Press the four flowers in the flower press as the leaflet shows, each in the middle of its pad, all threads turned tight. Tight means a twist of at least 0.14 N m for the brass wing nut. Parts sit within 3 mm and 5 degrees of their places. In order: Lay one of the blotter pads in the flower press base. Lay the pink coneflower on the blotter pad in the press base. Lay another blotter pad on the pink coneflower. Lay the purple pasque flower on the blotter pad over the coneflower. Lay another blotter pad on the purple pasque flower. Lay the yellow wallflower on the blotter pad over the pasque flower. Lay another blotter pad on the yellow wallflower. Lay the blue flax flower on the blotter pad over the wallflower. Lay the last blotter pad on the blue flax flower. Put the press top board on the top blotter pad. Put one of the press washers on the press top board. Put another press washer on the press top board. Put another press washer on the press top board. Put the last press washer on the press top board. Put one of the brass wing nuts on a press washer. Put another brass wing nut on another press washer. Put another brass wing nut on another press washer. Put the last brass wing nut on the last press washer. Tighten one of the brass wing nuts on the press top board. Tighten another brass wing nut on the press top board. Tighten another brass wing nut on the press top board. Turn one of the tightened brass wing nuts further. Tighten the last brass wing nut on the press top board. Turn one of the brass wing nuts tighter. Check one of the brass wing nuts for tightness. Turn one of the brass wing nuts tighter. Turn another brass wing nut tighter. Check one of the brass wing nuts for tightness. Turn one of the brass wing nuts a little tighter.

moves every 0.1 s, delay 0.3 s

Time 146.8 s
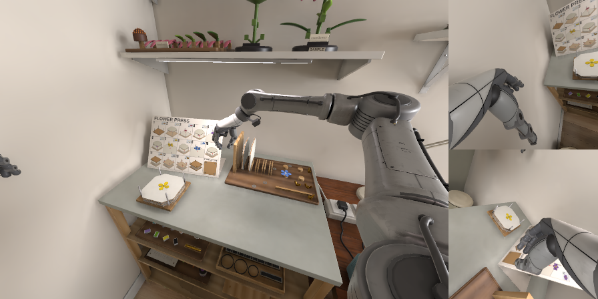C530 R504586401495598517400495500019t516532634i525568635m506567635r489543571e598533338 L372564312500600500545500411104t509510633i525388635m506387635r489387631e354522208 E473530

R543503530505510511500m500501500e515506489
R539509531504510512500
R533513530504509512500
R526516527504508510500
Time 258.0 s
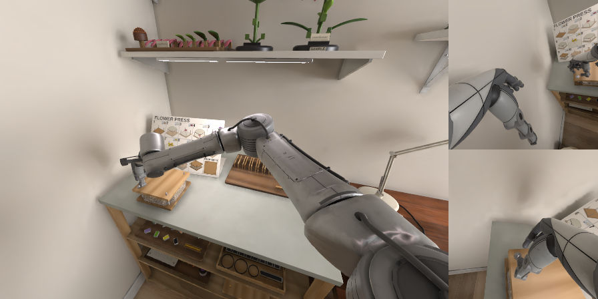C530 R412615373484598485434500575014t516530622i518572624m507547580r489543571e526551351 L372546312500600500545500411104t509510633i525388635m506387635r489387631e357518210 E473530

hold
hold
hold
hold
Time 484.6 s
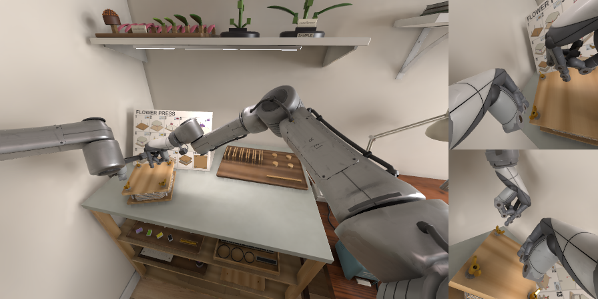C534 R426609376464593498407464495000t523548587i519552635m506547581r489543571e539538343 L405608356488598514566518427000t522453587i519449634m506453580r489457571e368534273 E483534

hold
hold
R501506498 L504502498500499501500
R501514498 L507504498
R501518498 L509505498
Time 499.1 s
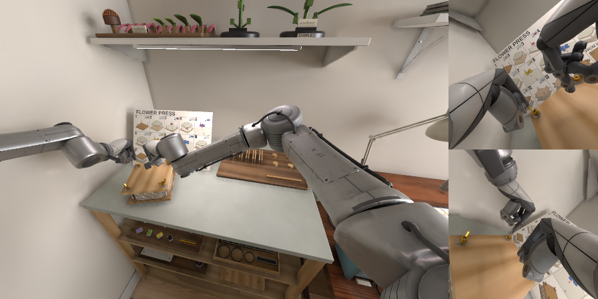C534 R425609380473593524431464563000t523548587i519552635m506547581r489543571e543550344 L400609389502593536497536407000t522452587i519449634m506453580r489457571e367537273 E483534

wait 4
L503500498
hold
hold
hold
R503506500 L501503497
R503514500 L500507496499500500500
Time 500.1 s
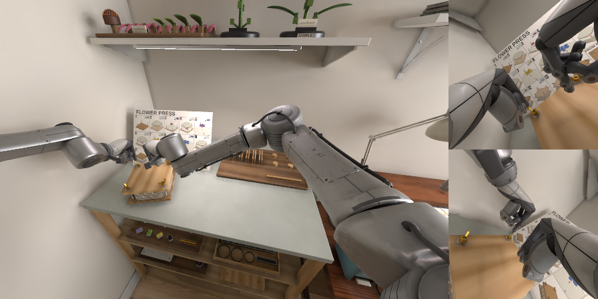C534 R425609380473593524431464563000t523548587i519552635m506547581r489543571e543550344 L400610389501593536497536407000t522452587i519449634m506453580r489457571e367538273 E483534

R503518500 L498508495
R502516499 L496506495
R501514499 L496506495
R501512498 L497507496
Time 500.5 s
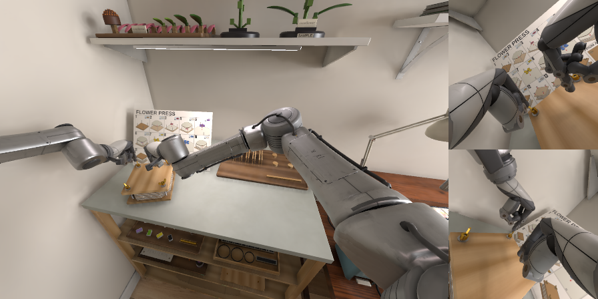C534 R425612380473593524431464563000t523548587i519552635m506547581r489543571e543553345 L400611388502593536497536407000t522452587i519449634m506453580r489457571e367538273 E483534

R501511499 L499509497
R502510499 L500509499
R502508499 L501507502
R501509500i500499500e497505499 L500503506
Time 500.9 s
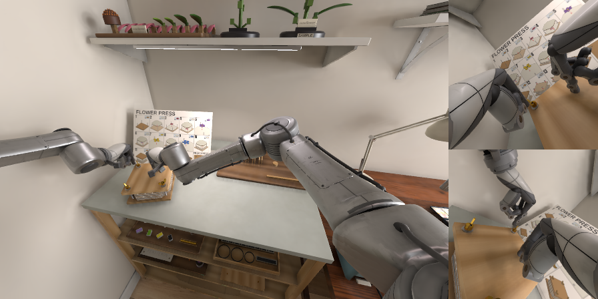C534 R425618380474593524431464563000t523548587i519552635m506547581r489543571e543558344 L398614387502594535497535407000t522452587i519449634m506453580r489457571e366540272 E483534

L500501510
L502500512
L505500510
L506499506
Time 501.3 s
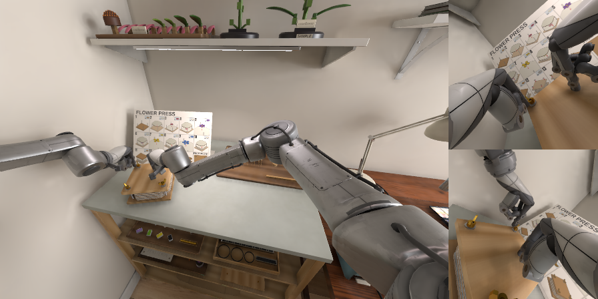C534 R425620381473593525431463563000t523548587i519553635m506547581r489543571e542561345 L397617388502593535497536407000t522452587i519449634m506453580r489457571e366542274 E483534

L506499503i499497501
hold
Li499496501
hold
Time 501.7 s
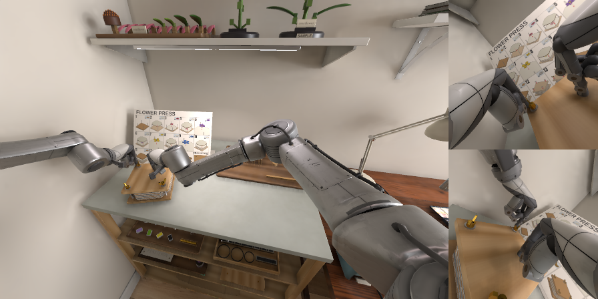C534 R425620381473593525431463563000t523548587i519552634m506547581r489543571e542560345 L397617392502594535497535406000t522453587i519451634m506453580r489457571e369542277 E483534

Ri499500500 L503500500
L506500501i499496501
L510499501
L513500499i499495502
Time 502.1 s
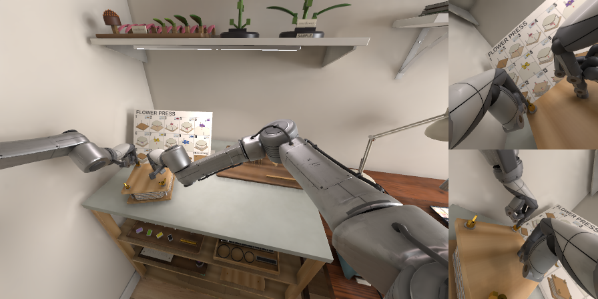C534 R425620381473593525431463563000t523548587i519552634m506547581r489543571e542560345 L398617393502593535497535407000t522453587i519450634m506453580r489457571e369542278 E483534

L513500497i499495502
L509500496
hold
Li500502499
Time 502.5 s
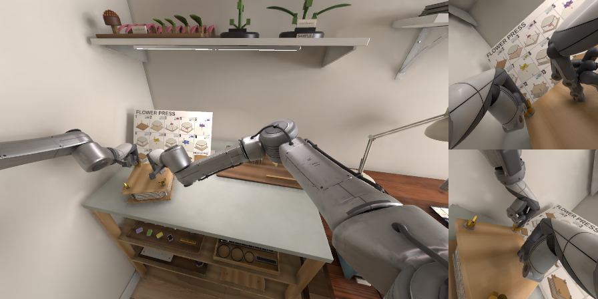C534 R425619381473593525431463563000t523548587i518552635m506547581r489543571e542560345 L401617393502593536497536407000t522453587i518448635m506453580r489457571e370543278 E483534

hold
Ri500499499 L502500499i500502499
L504500496
L507500492
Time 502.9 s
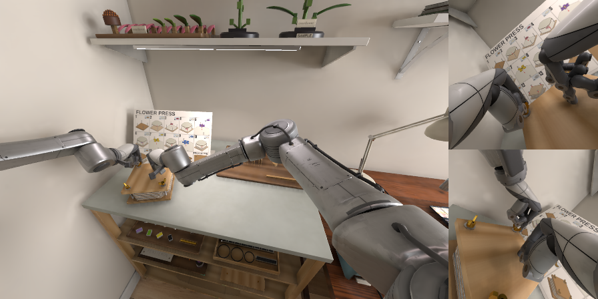C534 R425619381472593525431463563000t523548587i518552635m506547581r489543571e542560345 L402617392502593536497536407000t522452587i518445636m506453580r489457571e370543278 E483534

Ri500497499 L507500489
L505500488
Ri500498500 L501500489
Ri500496499 L497500490i500497501
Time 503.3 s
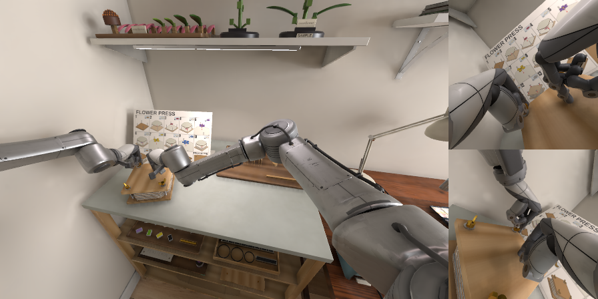C534 R425619381472593525431463563000t523548587i518553634m506547581r489543571e542560345 L404617391502593535497535407000t522453587i518448635m506453580r489457571e369543277 E483534

L494500492
Ri500497499 L492500495
L490500498
L489499501
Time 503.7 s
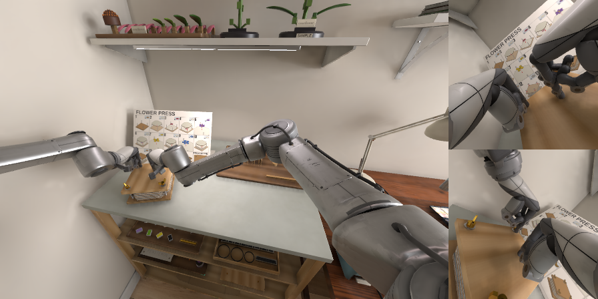C534 R425619381472593525431463563000t523548587i518552635m506547581r489543571e542560345 L404617386501593536497536407000t522453587i519449634m506453580r489457571e366544274 E483534

L489500504i499498500
L490500506
L492500508
L495499510
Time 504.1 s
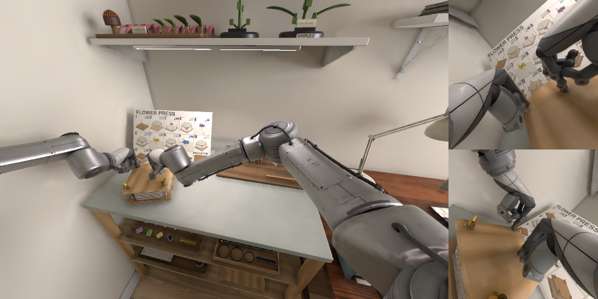C534 R425619381472593525431463563000t523548587i518552635m506547581r489543571e542560345 L400617385502593535497535407000t522452587i519449634m506453580r489457571e365543272 E483534

L498499511
L501499510i499495501e510498513
L503500507i499494502e508497509
Ri500497499 L502499503
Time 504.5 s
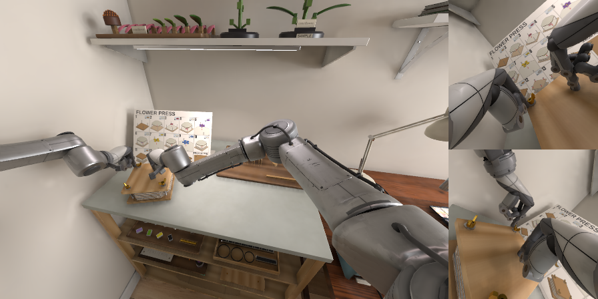C534 R425620381473593525431463563000t523548587i518552635m506547581r489543571e542560345 L397617389502594535497535407000t522453587i519452633m506453580r489457571e367542275 E483534

L501499497i498493502
R501506499 L500498494i498493502
R502499499 L501494494i499494501
R502489500 L502488496i500498501
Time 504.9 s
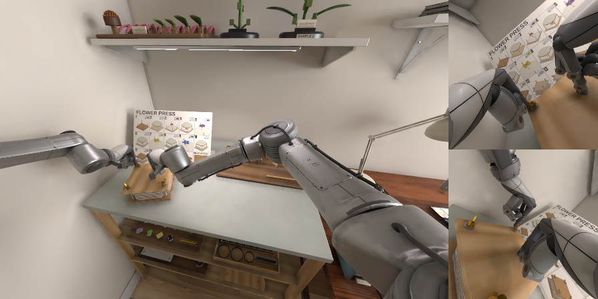C534 R425620381473593525431463563000t523548587i519552634m506547581r489543571e542560345 L397617391501594535497535407000t522453587i519451634m506453580r489457571e369541277 E483534

R502480500500500499500 L507486497i500501500
R501474498i500501500 L511487497
R501477498e499481501 L512489497
R501482499i500502501e499483500 L510492498
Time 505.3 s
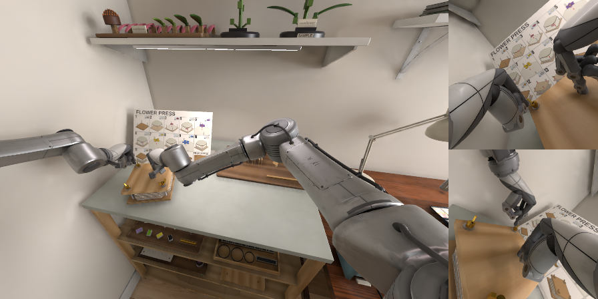C534 R425618381473593524431464563000t523548587i519550634m506547581r489543571e543558344 L397615389502593535497535407000t522453587i518448635m506453580r489457571e368539274 E483534

R501489500i500502501 L506496499
hold
hold
R502499499
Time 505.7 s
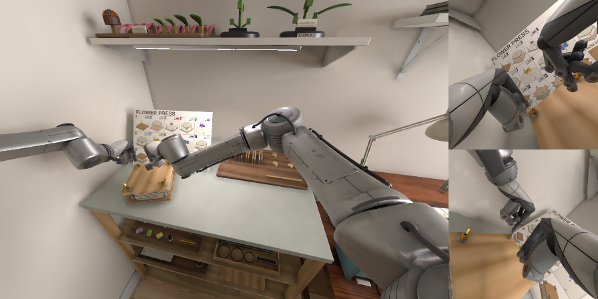C534 R425609380474593524431464563000t522547587i519549634m506547581r489543571e543550345 L400610389502593536497536407000t522453587i519449634m506453580r489457571e368537274 E483534

hold
hold
R504498495500498500500 L504497495501501501500
R508498491500496500500 L507495491
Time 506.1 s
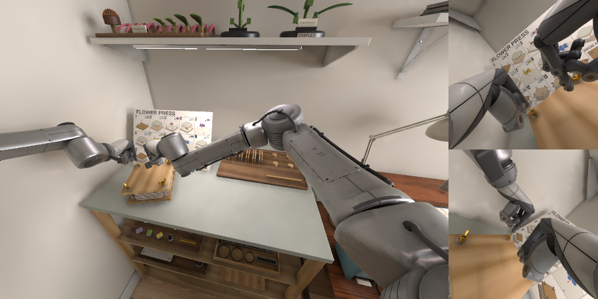C534 R425608380474593524431464563000t523548587i519551634m506547581r489543571e543549344 L401610389502594535497535407000t522453587i519449634m506453580r489457571e368536274 E483534

R514497483500494500500 L512494485501503500500
R520496476500492500500 L517494480501505500500
R523498470500489500500 L521495475500507500500
R525500468500488500500e529496500 L523497474500508500500
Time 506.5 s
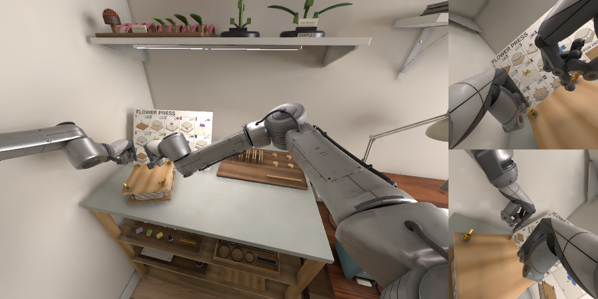C534 R427608378473593523428464560000t523548587i519551634m506547581r489543571e545549345 L402609387501593536495536407000t522453587i519449634m506453580r489457571e367536273 E483534

R522503472499490500500e523499499 L522500478500508500500
R516504478499491500500 L518502483499507499500
R510504485499494500500 L512503490
R506501492499496500500 L507502494499502500500
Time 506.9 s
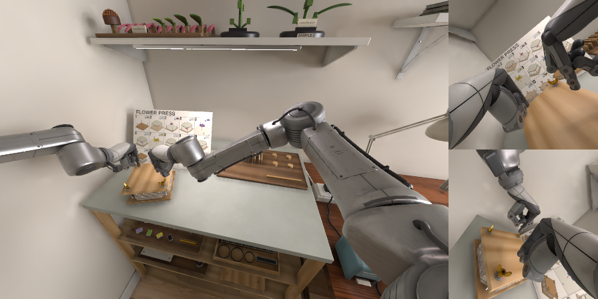C534 R436607366470593520420464549000t523548587i519551634m506547581r489543571e557548345 L410607377505593537486537408000t522453587i519449634m506453580r489457571e363535267 E483534

R503501495 L504502496499502500500
hold
L501499499500500500500
hold
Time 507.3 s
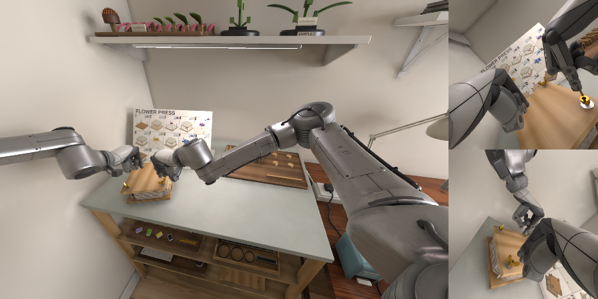C534 R440608361468593516417464543000t523548587i519551634m506547581r489543571e563548345 L414608374507593535481536409000t522453587i519449634m506453580r489457571e363534266 E483534

hold
hold
hold
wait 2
L501499499
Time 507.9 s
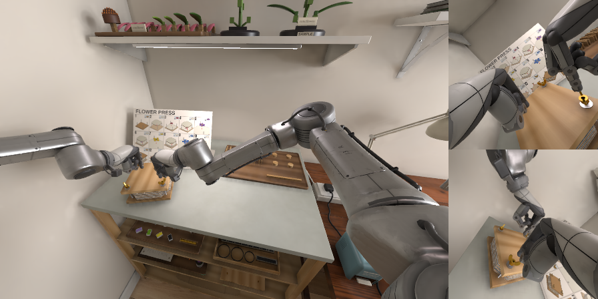C534 R440608360468593516417465543000t523548587i519551634m506547581r489543571e563548345 L414608374508593535481536409000t522453587i519449634m506453580r489457571e363534266 E483534

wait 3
R502503498 L501507499
R504506496501500500500 L501514499
R505506495 L501518500
R505505495 L501516499
R505505495 L501514499
R505507495 L501512498
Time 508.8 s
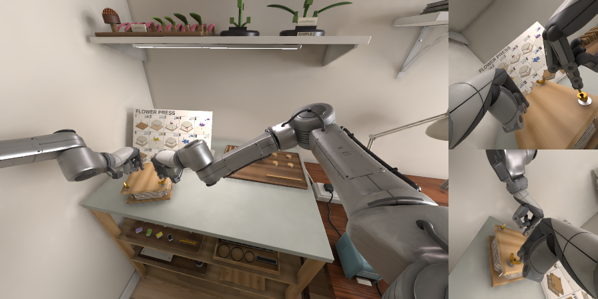C534 R440610360468593517417464542000t523548587i519551634m506547581r489543571e563549345 L414611374508593535481536409000t522453587i519449634m506453580r489457571e363536267 E483534

R504510497 L501511499
R502510498 L501510499
R497507496 L501508499
R492504495 L501509499i500498501
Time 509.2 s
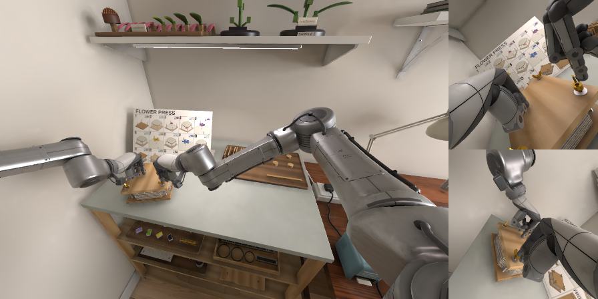C534 R442612358468593517417464542000t523548587i519551634m506547581r489543571e565552345 L414617374508593535481536409000t522453587i519449634m506453580r489457571e362542267 E483534

R488501498
R487500502e485498501
R489499506
R491500508i499504501
